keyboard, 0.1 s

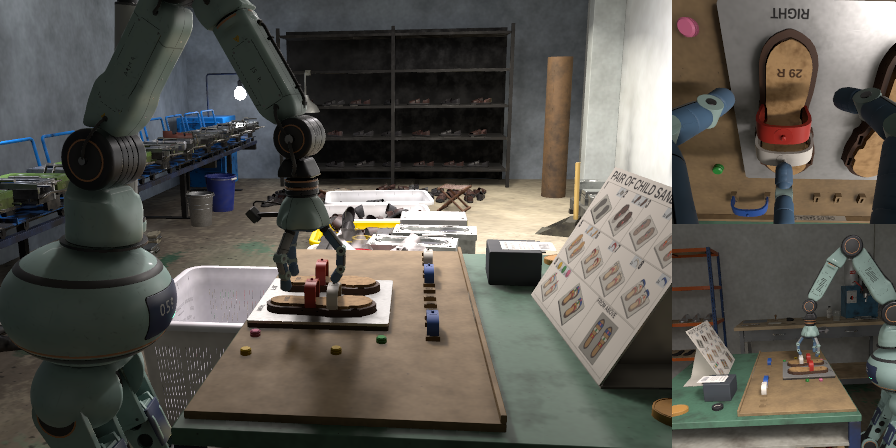R -60 349 1189, 2 100 -1, 58 -1 82, 92, tips 0 -54 146, 47 27 146, -46 27 145. Base. Camera 1299, 0 21 98, 100 1 0

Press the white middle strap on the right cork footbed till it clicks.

> a1 f2
